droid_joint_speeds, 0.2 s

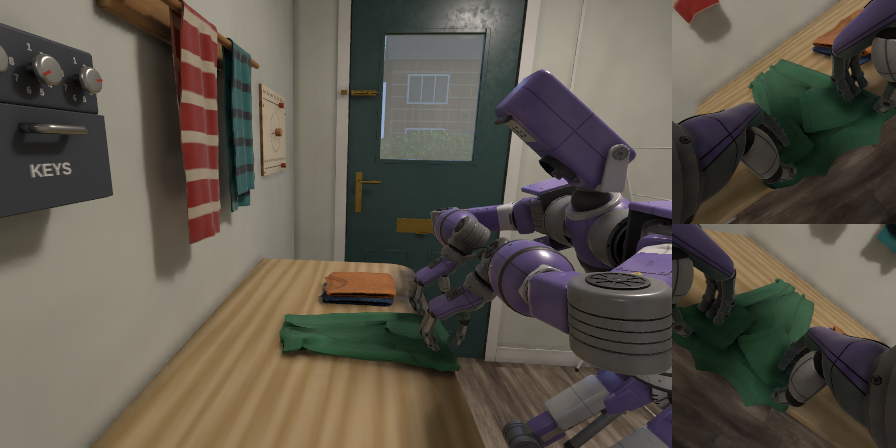R joints 104 45 -80 141 44 -93 86, 412 -74 41, -5 5 -100, 99 9 -5, 31, tips 14 24 125, 21 69 125, 4 71 125, -13 70 121. L joints 119 47 -97 141 47 -83 94, 411 73 41, -6 -7 -100, -99 10 5, 31, tips 14 -24 124, 21 -69 126, 4 -71 125, -13 -70 122. Torso joints 337. Base. Camera 615 787 449, 5 -98 -21, -100 -6 2

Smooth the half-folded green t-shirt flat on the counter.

[0.17, -0.01, 0.21, -0.06, 0.33, -0.07, -0.10, 0.68, 0.000, 0.000, 0.000, 0.000, 0.000, 0.000, 0.000, 0.000, 0.000, 0.000, 0.000, 0.000, 0.18, 0.01, 0.20, -0.06, 0.35, -0.04, -0.14, 0.68, 0.000, 0.000, 0.000, 0.000, 0.000, 0.000, 0.000, 0.000, 0.000, 0.000, 0.000, 0.000, 0.000, 0.000, 0.000, 0.00]
